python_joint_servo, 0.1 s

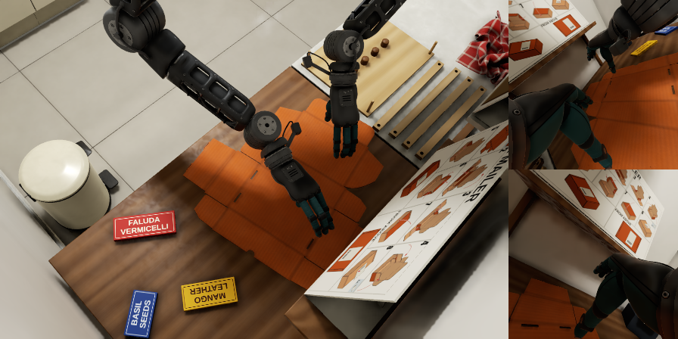R joints -2 17 -53 88 101 24 -85, 421 39 125, 52 27 -81, 72 36 59, 96, tips 15 -12 123, 21 106 124, 4 106 125, -13 107 122. L joints -39 29 -40 117 -56 -49 78, 211 129 106, 16 1 -99, -99 -3 -16, 96, tips 15 12 123, 21 -106 124, 4 -106 125, -13 -107 122. Torso joints 599. Base. Camera 749 -179 1079, -42 9 -90, 10 99 5
right.servo_j([-0.040, 0.295, -0.929, 1.529, 1.768, 0.422, -1.479])
right.gripper.move(0.096)
right.move_thumb(0.015, -0.012, 0.123)
right.move_index(0.021, 0.106, 0.124)
right.move_middle(0.004, 0.106, 0.125)
right.move_ring(-0.013, 0.107, 0.122)
left.servo_j([-0.684, 0.505, -0.699, 2.041, -0.981, -0.858, 1.364])
left.gripper.move(0.096)
left.move_thumb(0.015, 0.012, 0.123)
left.move_index(0.021, -0.106, 0.124)
left.move_middle(0.004, -0.106, 0.125)
left.move_ring(-0.013, -0.107, 0.122)
torso.move(0.599)
base.move(0.000, 0.000, 0.000)

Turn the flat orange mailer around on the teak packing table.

right.servo_j([-0.040, 0.297, -0.929, 1.531, 1.770, 0.419, -1.478])
left.servo_j([-0.684, 0.504, -0.700, 2.040, -0.984, -0.859, 1.365])
base.move(0.009, -0.011, 0.116)
